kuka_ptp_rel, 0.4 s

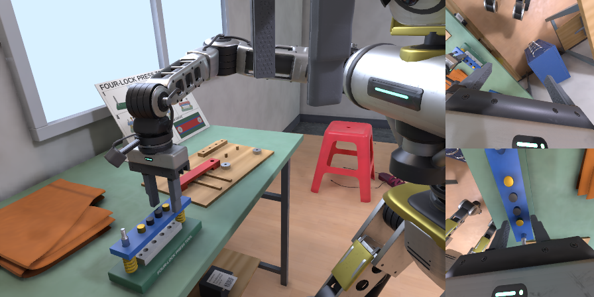R joints 100 29 -105 87 -80 81 4, 492 -127 96, 0 0 -100, 78 -62 0, 45. L joints 153 37 -118 95 138 -101 50, 361 180 382, 0 0 -100, 0 100 0, 110. Torso joints 330. Base. Camera 462 421 424, -16 -91 -38, -98 20 -7

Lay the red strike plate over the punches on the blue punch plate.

R: PTP_REL {A1 5.24, A2 7.14, A3 -0.06, A4 5.09, A5 2.65, A6 3.36, A7 -1.36}
L: PTP_REL {A1 -0.04, A2 -0.04, A3 0.00, A4 0.06, A5 -0.01, A6 0.08, A7 0.05}
